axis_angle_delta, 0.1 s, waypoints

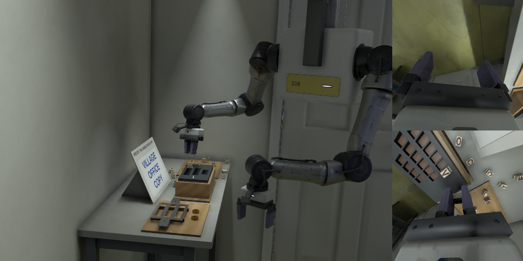R 144 -522 139, 17 6 -98, 8 -100 -5, 19. L 448 -2 57, 0 0 -100, 0 -100 0, 94. Base. Camera 1644 666 612, -78 -60 -19, -62 79 3

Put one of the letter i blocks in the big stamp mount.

right position: 4.5 4.6 0.1; rotation: 0.03 0.07 1.00 13.0; gripper: 0.0
left position: 0.0 0.0 0.1
base: 0.0 0.0 0.0
